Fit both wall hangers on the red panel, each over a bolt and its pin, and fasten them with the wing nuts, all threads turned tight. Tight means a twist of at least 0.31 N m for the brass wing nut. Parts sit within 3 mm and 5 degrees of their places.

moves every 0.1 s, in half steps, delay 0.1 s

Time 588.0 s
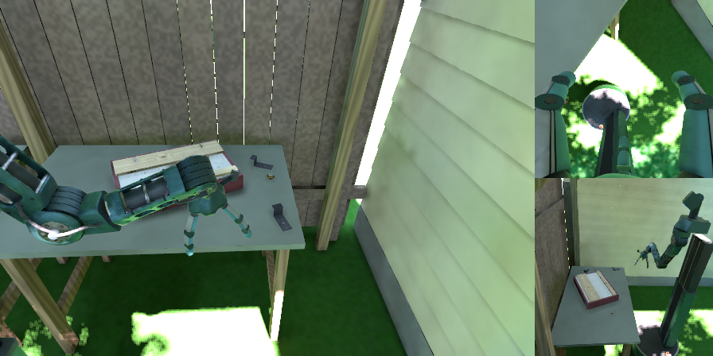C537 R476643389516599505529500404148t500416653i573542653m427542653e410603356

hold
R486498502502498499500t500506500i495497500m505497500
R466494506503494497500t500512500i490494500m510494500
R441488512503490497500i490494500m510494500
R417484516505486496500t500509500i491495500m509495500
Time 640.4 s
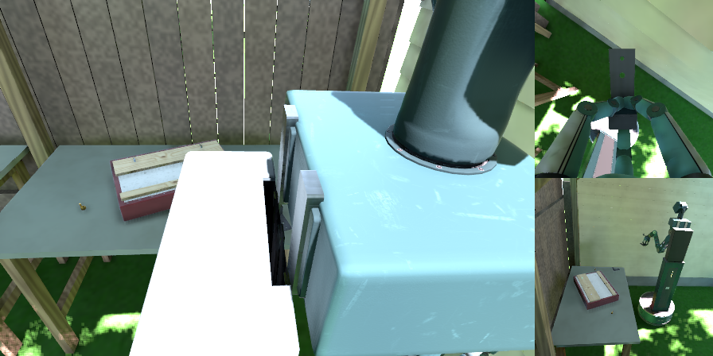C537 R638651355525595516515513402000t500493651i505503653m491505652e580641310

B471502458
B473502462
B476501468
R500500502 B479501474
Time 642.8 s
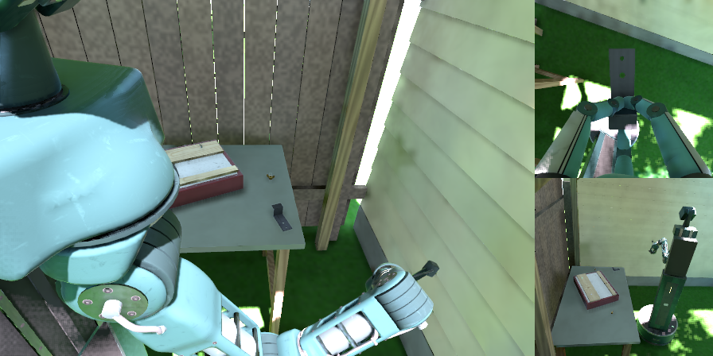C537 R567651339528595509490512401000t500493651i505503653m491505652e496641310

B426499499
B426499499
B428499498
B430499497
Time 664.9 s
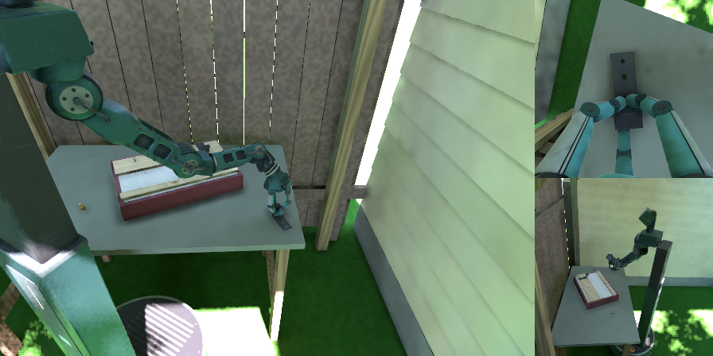C537 R521696467511596475401514510004t500494653i510506653m487507653e444629447

Ri494497499
Rt500507497i490494494m510494496
Rt500515491i481489486m520488488
Rt500522485i473485477m528484480
Ri474485478m525486482
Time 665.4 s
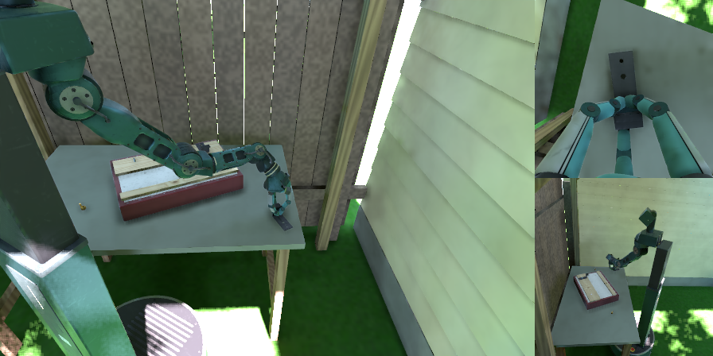C537 R521696467511596475401514510000t500495652i507504653m490506652e444629447

Rt500521486
R500494500
R500482500e500484500
R500468500e500466500
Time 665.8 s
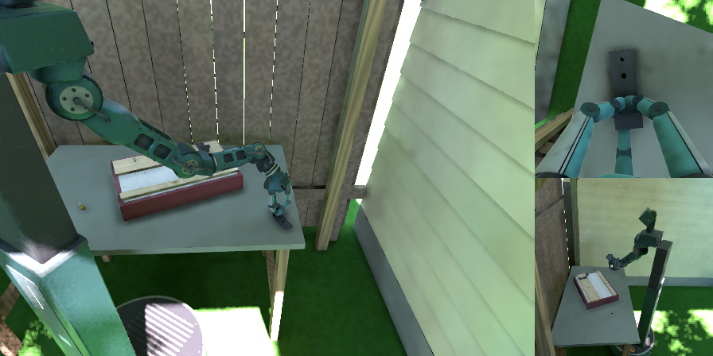C537 R521695467511596475401514510000t500496652i507504652m490506651e444629447

R500456500e500456500
R498446500e498458498
R498446500e498458498
R500450500e498458500
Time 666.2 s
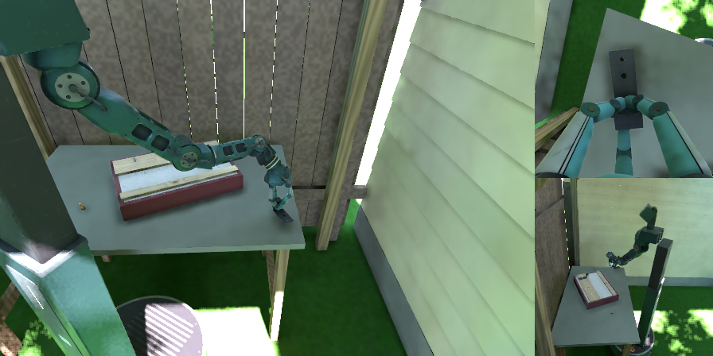C537 R521685467511596475401514510000t500496652i507504652m490506651e444619446

R500456500m524486483e500458500
R500458500e500458500
R500458500e500458500
R500458500e500458500
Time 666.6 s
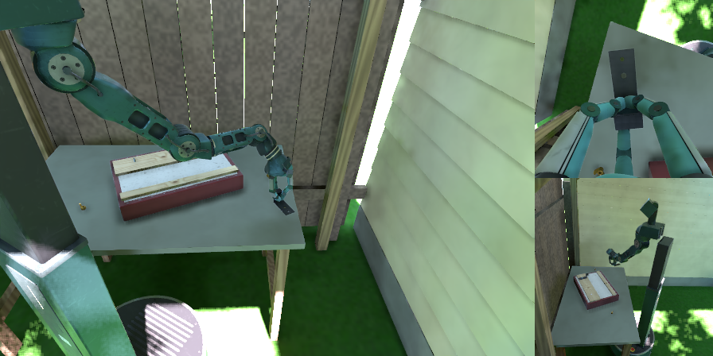C537 R521676467511596475401514510000t500496652i507504652m490506651e444610446

R500458500e500458500
R500458500e500458500
R500458500m523486483e500458500
R500458500m523486483e500458500
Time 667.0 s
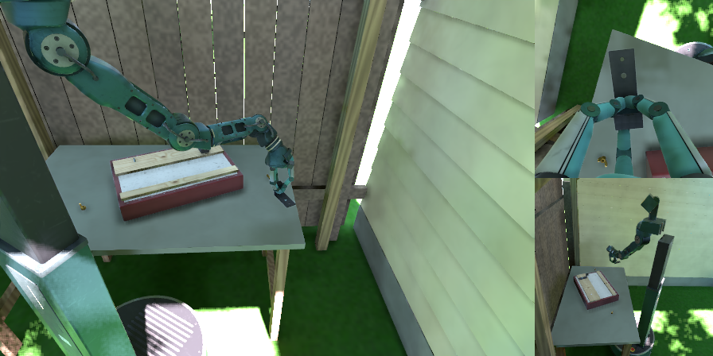C537 R521668467511596475401514510000t500496652i507504652m490506651e444604446

R500464500m523486483e500456502
R500476500m523486483e503460504
Rm523486483
Rm523486483
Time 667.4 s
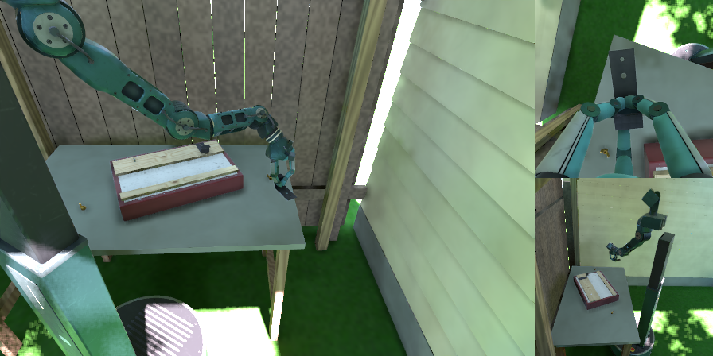C537 R521661467511596475401514510000t500496652i507504652m490506651e444594447

Rm523486483
Rm523486483
Rm523486483
R496498501502500498500m523486483
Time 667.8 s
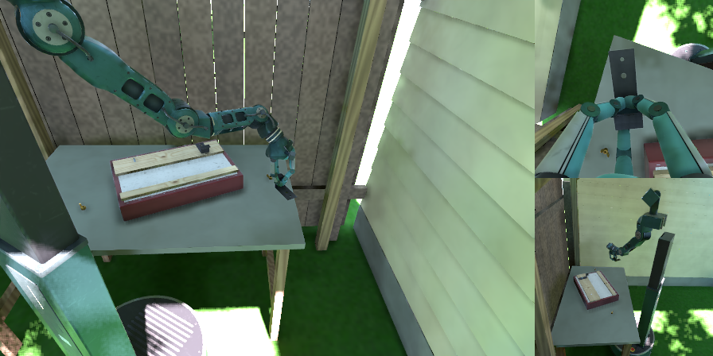C537 R521661467511596475401514510000t500496652i507504652m490506651e444594447

R484496503507508492500m523486483
R471496506514518487500
R455494511525528481500
R440492515532536477500
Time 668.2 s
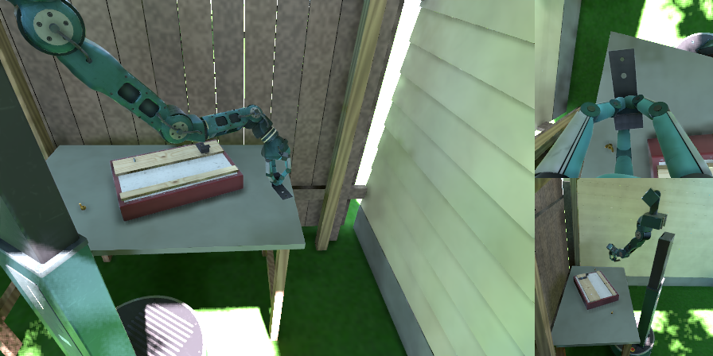C537 R517660468516597481404519519000t500496652i507504652m490506651e440598445

R426492518538544478500
R419494521543550481500
R415494522546554484500m523486484
R413494524549556490500
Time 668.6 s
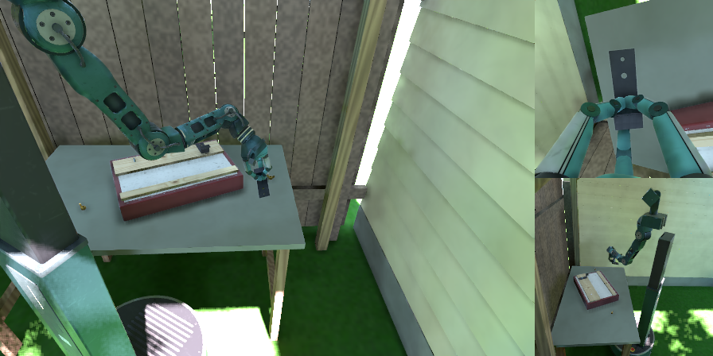C537 R499659474530595505423521561000t500496652i507504652m490506651e420610436

R409494525550556496500
R407494526551556501500
R405494526553556507500
R403494526554556513500
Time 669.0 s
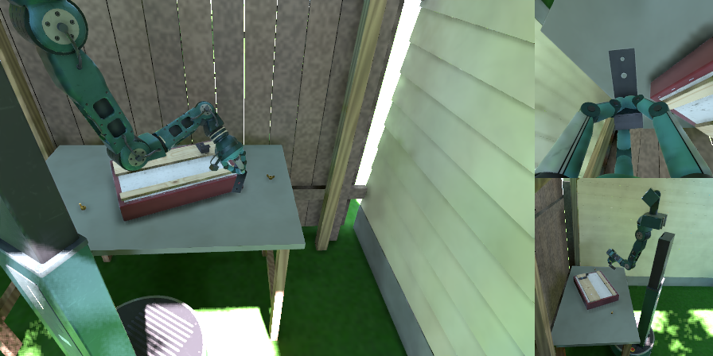C537 R480657480538589527455492589000t500496652i507504652m490506651e409614429

R401498527553554519500
R402500529554554525500
R400504531552552534500
R398506532549552541500
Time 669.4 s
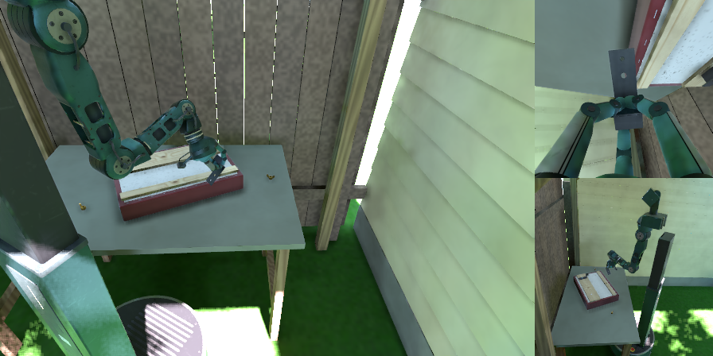C537 R462657485539582543491457590000t500496652i507504652m490506651e403615423

R396508532545550548500
R397510534540548555500
R397510534531546559500
R397510536521546563500m523486483
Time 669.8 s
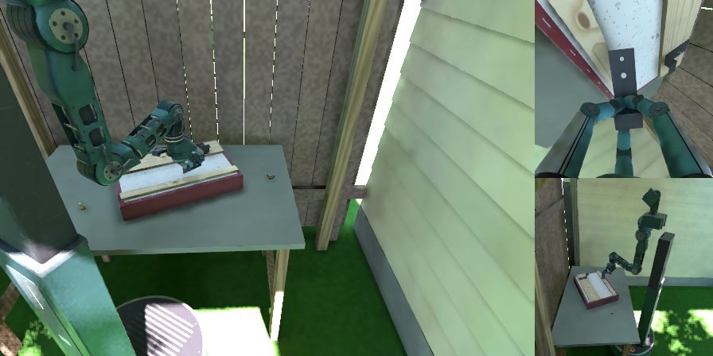C537 R437659492528579554546439565000t500496652i507504652m490506651e398616416

R398508538509548563500
R398508538501548563500
R398508538492548561500
R398510538485550556500
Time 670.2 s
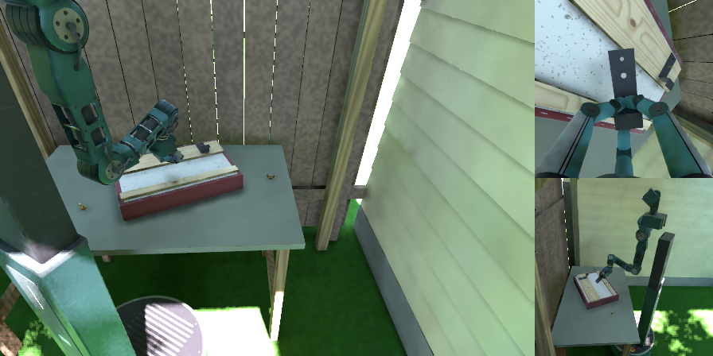C537 R415661499510587549586468539000t500496652i507504652m490506651e398616418

R398510538478552550500
R402510537473554545500
R409512535473550536500
R421512531475544528500
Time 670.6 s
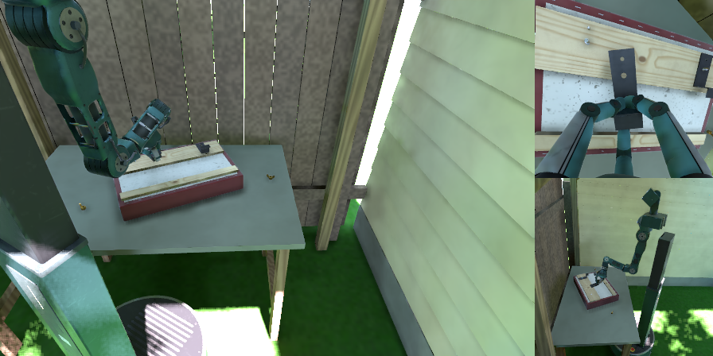C537 R396664505499595532600498510000t500496652i507504652m490506651e399616423

R441508523481532518500
R464504516488520511500
R484502510495510505500
R493500506498504502500
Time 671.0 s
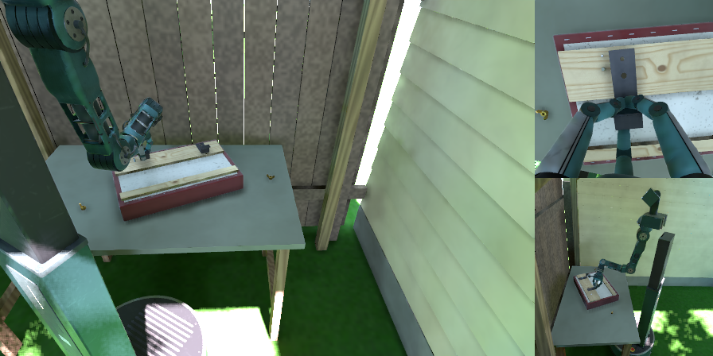C537 R385666508494598520599509489000t500496652i507504652m490506651e399615429

hold
hold
hold
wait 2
R480502494
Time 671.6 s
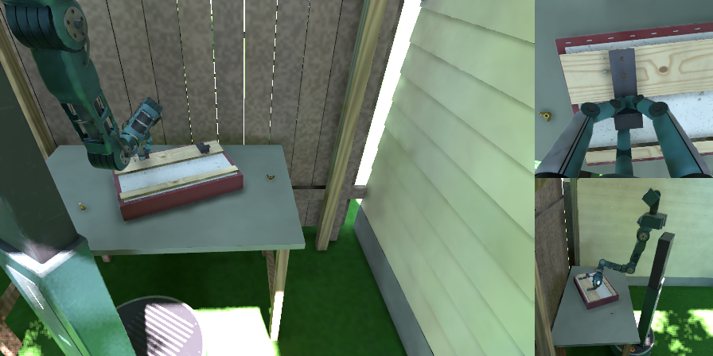C537 R385666509493598520599509488000t500496652i507504652m490506651e399615430

R461504490498500498500
R457512491
R463518491498498498500
R478522494
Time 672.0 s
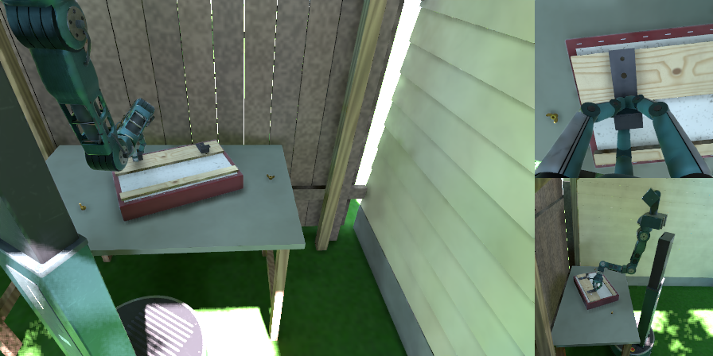C537 R377668507494598518599508488000t500496652i507504652m490506651e397615428

R494520499
R502518500
R502516500
R500518498
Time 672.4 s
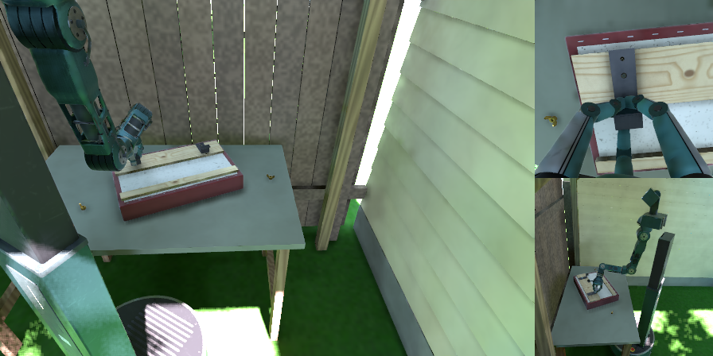C537 R376673507494598518599508488000t500496652i507504652m490506651e397615428

R500516498
R500510500
hold
hold
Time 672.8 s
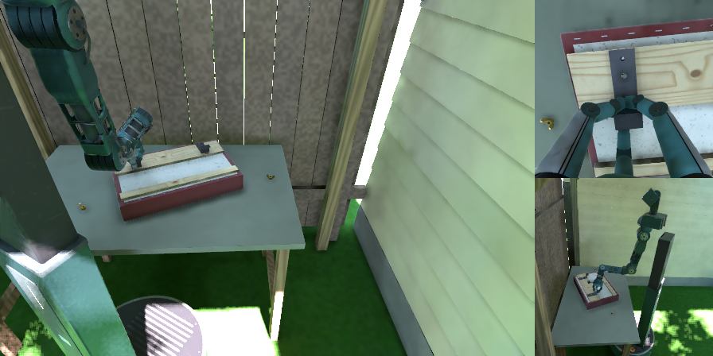C537 R376675507494598518599508489000t500496652i507504652m490506651e397615428

hold
Rt500511494i486492491m512493493
Rt500499500i499500500m501500500
Ri501500500m499500500
Rt500499500i501501500m499501500
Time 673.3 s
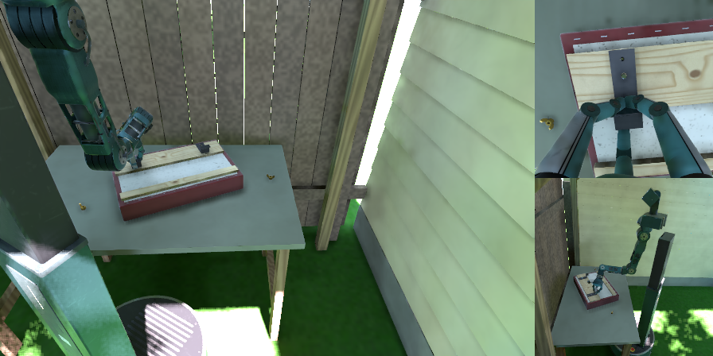C537 R376675507494598518599508489003t500494652i509505653m488507652e397615428

Rt500499499i501501499m499501499
Rt500498499i502501499m498501499
Rt500488500i506504500m492504500
Rt500480500i511506500m486508501
Rt500479500i515508500m484509501
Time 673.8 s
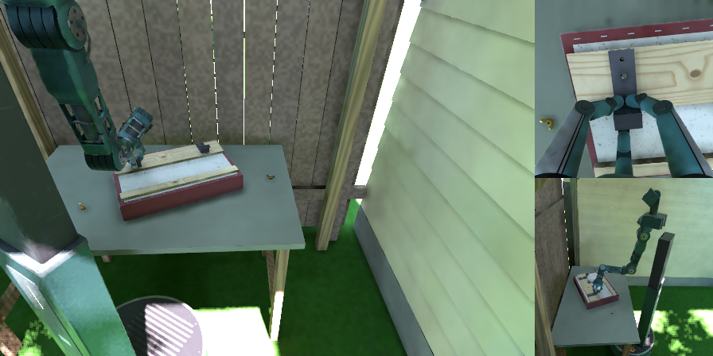C537 R376675507494598518599508489013t500487652i512507653m484509652e397615428

Rt500481501i516509500m484510501
Rt500487500i514508500m488507500
Rm493504500
Rt500497500m498501500
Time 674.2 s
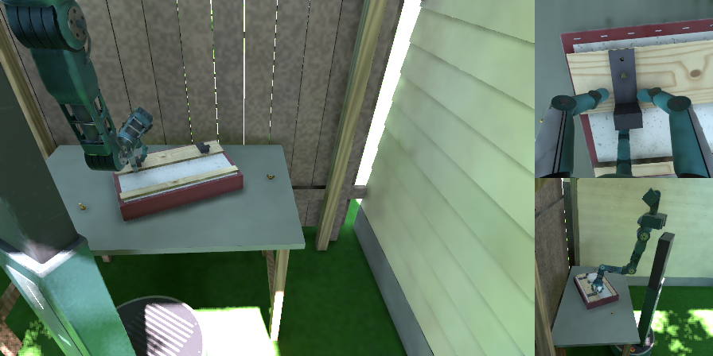C537 R376675507494598518599508489055t500465652i529517653m467519653e397615428

Rm502499500
Rm502499500
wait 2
R500486498
R499470494
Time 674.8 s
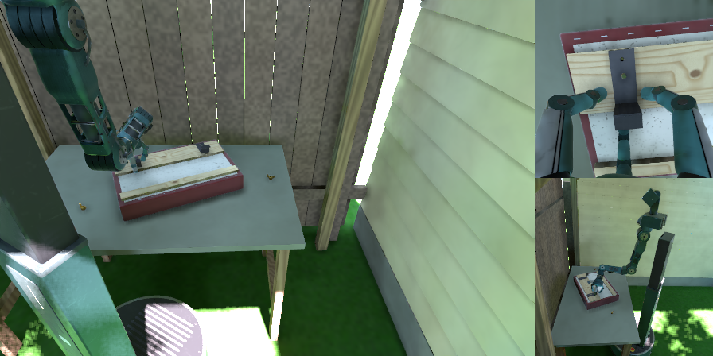C537 R376675507494598518599508489058t500463653i532518653m467519653e397615428

R495452485
R488444472502498500500
R466460454504496501500
R443486434507494503500t500503500i497498500m503498500
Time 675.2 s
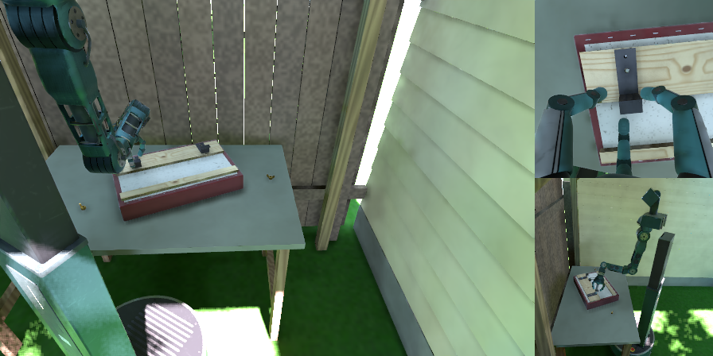C537 R375666504494598519599508489058t500463653i532518653m467519653e397615425

R429510425503492504500t500508500i492496500m507496500
R427524425499492504500t500502499i497498499m503498499
R428536429495492503500t500509497i488493496m512493496
R430542431492492502500t500504500i497498500m503498500
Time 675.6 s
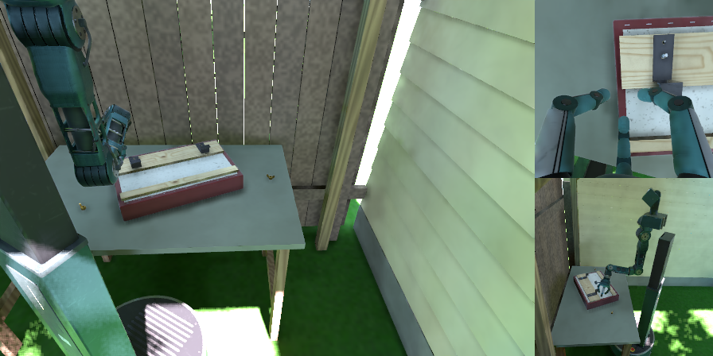C537 R359667487491598520599510495047t500468652i527516652m472516652e398616410

R433546432489492498500t500503501m502499501
R433548432487492495500t500501502i501500502m500500502
R438548439482492492500t500504499i494496498m506497498
R447544450481494490500t500513495i483490492m517490492
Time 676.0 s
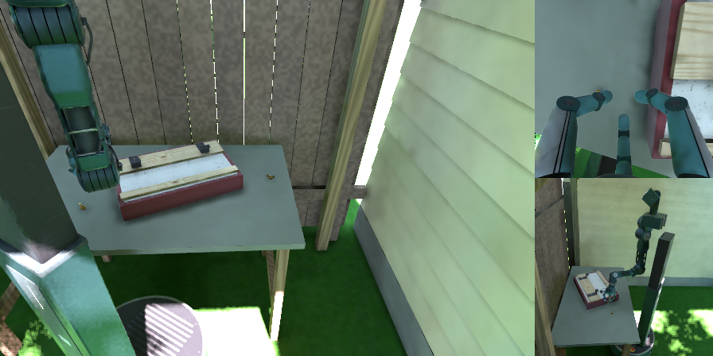C537 R345677472493599511600507500038t500472653i524514652m476514652e400616410

R462534467486496491500t500503499i497498499m503498499
R477524480489498494500t500497502i505503503m496502503
R490512490493498497500t500493503i510506505m491505505
R495504497
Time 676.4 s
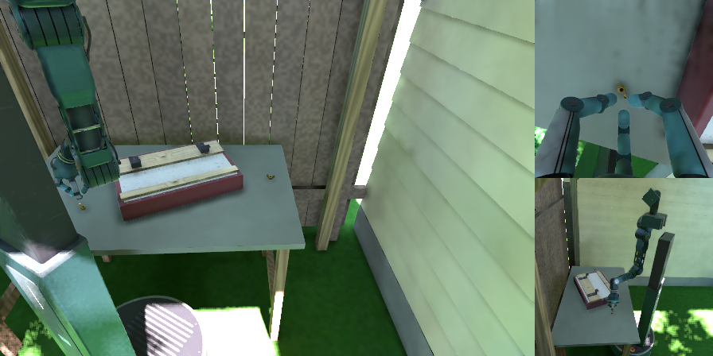C537 R338684466500600501600500502024t500478651i517510650m483510650e397616414

hold
hold
R500500500
hold
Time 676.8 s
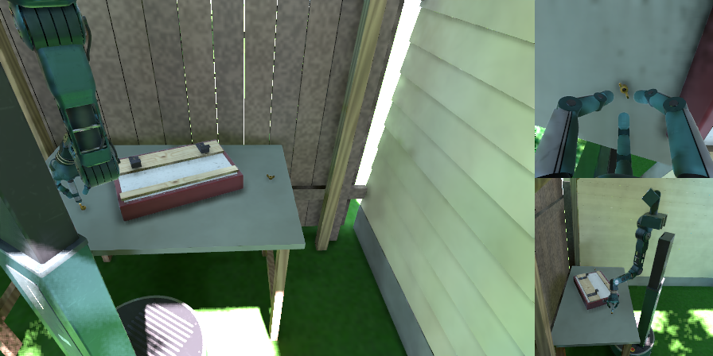C537 R338684465500600501600500503035t500474652i523513653m478513653e396616415

hold
R502520500500502500500
R502538498
R502548498498502500500
R500548500
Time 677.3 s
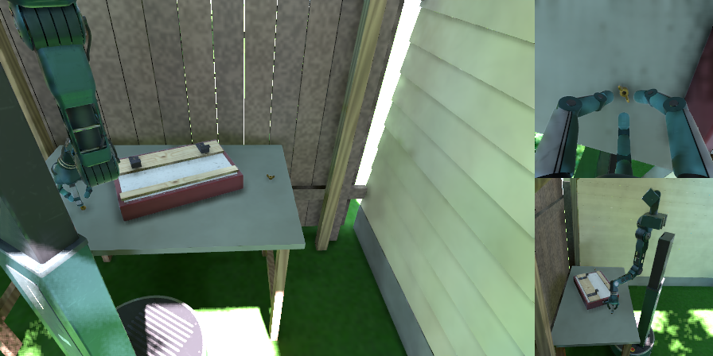C537 R338691465500600500600500502035t500474652i523513653m478513653e396616416

R500538502
R500526502
R500518500502500500500
R500516498
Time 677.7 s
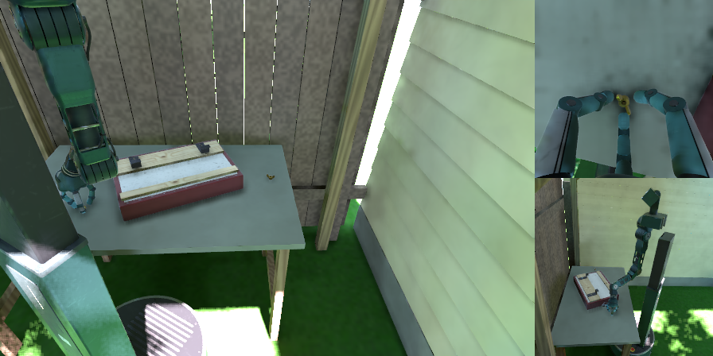C537 R338698465500600500600500501035t500474652i523513653m478513653e394616417

hold
Rt500505500i496498500m505497500
Rt500510500i492495500m508495500
Rt500502499i496498499m503498499
